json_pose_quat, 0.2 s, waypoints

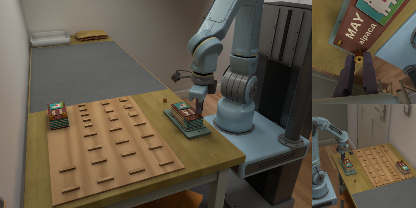R 302 113 856, 1 0 -100, -70 -71 -1, 15. Camera 714 749 1247, -34 -83 -45, -92 38 -1
{"arm": {"position": [0.302, 0.113, 0.856], "rotation": [0.002, -0.925, 0.381, -0.002], "gripper": 0.015}}

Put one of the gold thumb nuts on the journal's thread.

{"arm": {"position": [0.302, 0.113, 0.853], "rotation": [0.003, -0.925, 0.380, -0.003], "gripper": 0.000}}
